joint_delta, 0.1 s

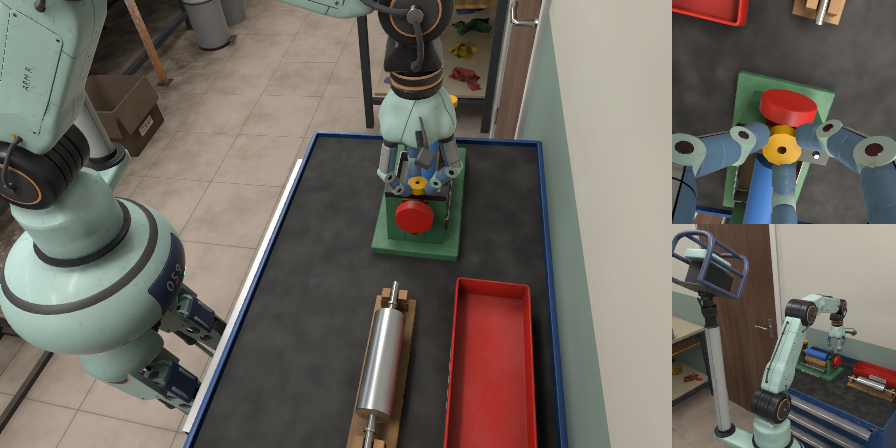R joints 4 29 76 0 69 -157, 571 -42 1123, 1 0 -100, -89 45 -1, 22, tips 0 -20 146, 15 9 146, -17 10 147. Torso joints 319. Base. Camera 542 -523 1572, -13 67 -74, 99 6 -12

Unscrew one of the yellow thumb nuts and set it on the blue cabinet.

R528445632501423636485t500511496i487492493m513491493 B500500500
